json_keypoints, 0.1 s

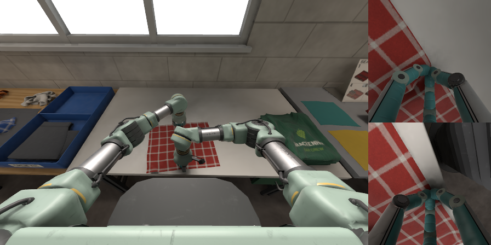R 349 4 835, -11 -1 -99, -59 80 6, 0, tips 0 -5 146, 6 4 148, -5 4 146. L 640 33 837, 24 2 -97, 97 10 24, 0, tips 0 4 147, 8 -3 147, -7 -4 147. Base. Head 0 49. Camera 104 0 1466, 66 0 -75, 0 -100 0
{"right": {"points": [361.6, 4.5, 954.8, 354.9, -4.5, 834.9, 343.0, 11.6, 836.1], "thumb": [0.0, -4.7, 146.4], "index": [5.5, 4.2, 147.7], "middle": [-5.3, 4.3, 146.2]}, "left": {"points": [611.4, 30.2, 953.4, 649.5, 34.1, 839.2, 630.2, 32.2, 834.5], "thumb": [0.0, 3.7, 147.4], "index": [8.2, -2.5, 147.3], "middle": [-6.9, -4.0, 147.1]}, "base": [0.0, 0.0, 0.000], "head": [0.000, 0.850]}

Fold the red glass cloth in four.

{"right": {"points": [361.5, 4.4, 965.6, 358.5, -10.0, 845.3, 338.8, 16.7, 847.2], "thumb": [0.0, 10.7, 137.0], "index": [-15.3, -8.7, 132.0], "middle": [13.5, -7.7, 132.7]}, "left": {"points": [611.6, 30.7, 962.5, 656.3, 35.4, 849.9, 623.0, 32.1, 841.9], "thumb": [0.0, -13.7, 136.6], "index": [-13.2, 7.5, 133.0], "middle": [14.5, 8.2, 132.2]}, "base": [0.0, 0.1, 0.000]}
